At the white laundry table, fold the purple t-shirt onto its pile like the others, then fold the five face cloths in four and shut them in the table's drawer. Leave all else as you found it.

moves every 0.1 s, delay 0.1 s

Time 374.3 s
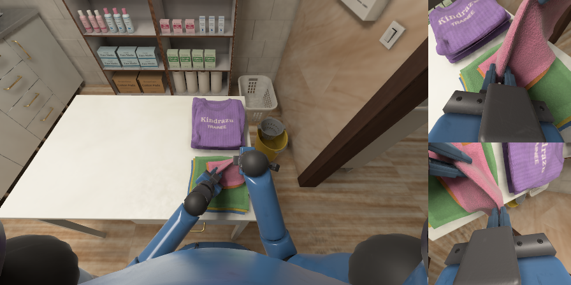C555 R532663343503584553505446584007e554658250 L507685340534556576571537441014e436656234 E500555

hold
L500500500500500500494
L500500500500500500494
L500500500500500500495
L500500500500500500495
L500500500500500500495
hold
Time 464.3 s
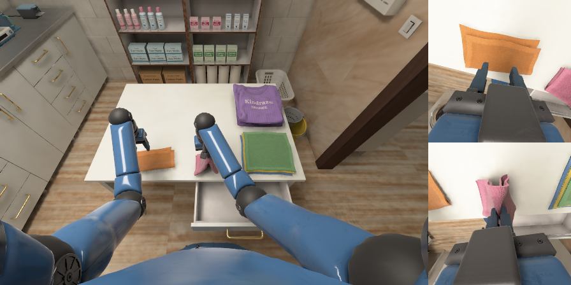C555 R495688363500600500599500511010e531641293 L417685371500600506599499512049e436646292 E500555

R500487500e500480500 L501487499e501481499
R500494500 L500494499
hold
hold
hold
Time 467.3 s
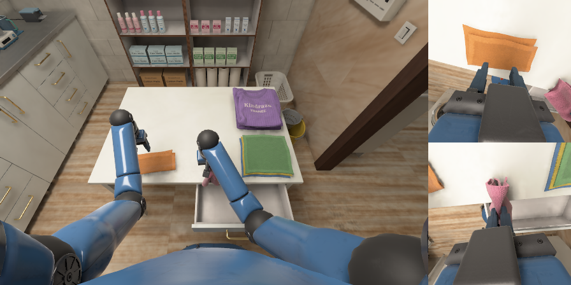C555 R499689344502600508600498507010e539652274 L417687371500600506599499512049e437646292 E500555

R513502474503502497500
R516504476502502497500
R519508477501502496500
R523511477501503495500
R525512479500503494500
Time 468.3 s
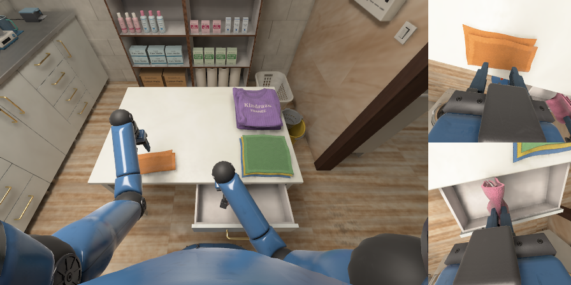C555 R525699324522597510598478499010e553658251 L417687371500600506599499512049e437646292 E500555

R541511499500501487500
R544511500500502485500
R547511500499502483500
R548511500498502482500
R547511500498502482500
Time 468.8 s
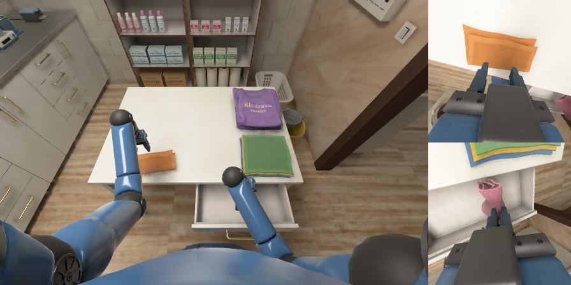C555 R549706323548588507588452498009e555658247 L417687371500600506599499512049e437646292 E500555

R545510500497502482500
R539508500496501484500
R533506500497501487500
R524505500498501490500
R515503500498501494500
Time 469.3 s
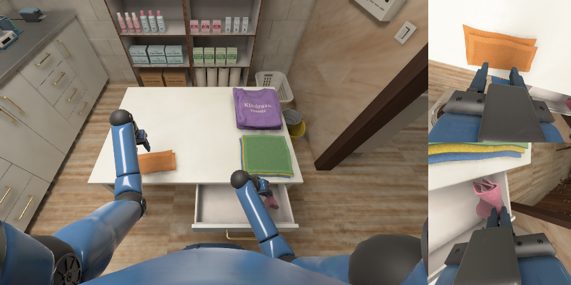C555 R569710323569573500573431499009e555658248 L417687371500600506599499512049e436646292 E500555

R507501500499501497500
hold
hold
hold
hold
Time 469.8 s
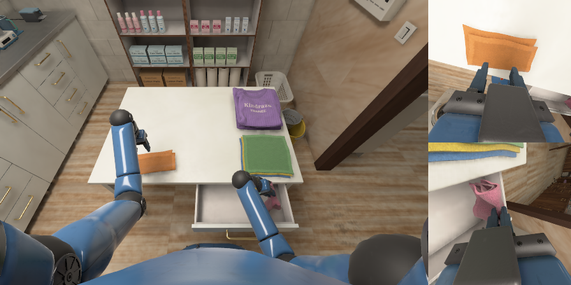C555 R571711323571571499571429499009e555658248 L417687371500600506599499512049e437646292 E500555

hold
R500499500500500499500
hold
hold
R505501500
R512503500
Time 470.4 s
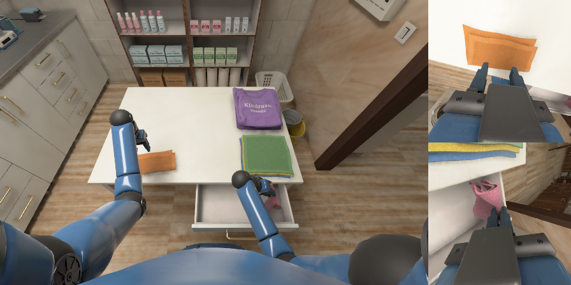C555 R571711323571571499571429499009e555658248 L417687371500600506599499512049e437646292 E500555

R519506499
R525508499
R528509498
R527510498
R521509499
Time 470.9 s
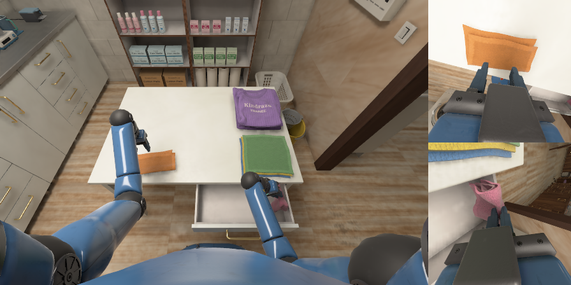C555 R583715322571571499571429499009e556658246 L417687371500600506599499512049e436646292 E500555

R514509500 L500500500
R506509500
R501508500
R499508500
R498508500
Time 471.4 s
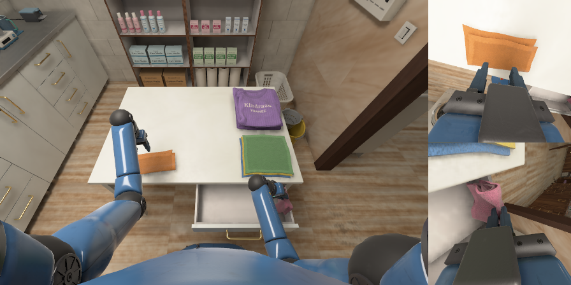C555 R588720322571570499570429499009e556658246 L418687371500600506599499512049e437646292 E500555

R498507500
R498507500
R497506500
R495505500
R492504500
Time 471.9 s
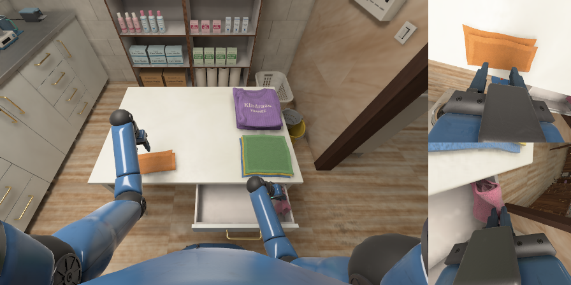C555 R587724322571570499570429499009e555658248 L417687371500600506599499512049e437646292 E500555

R491504499
R490503500
R489503500
R488504500
R488505500
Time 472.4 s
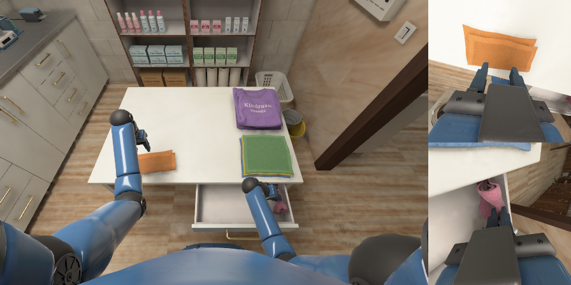C555 R581726322571570499570429499009e555658249 L418687371500600506599499512049e437646292 E500555

R488507500
R487510499
R485512499
R484513500
R486513500
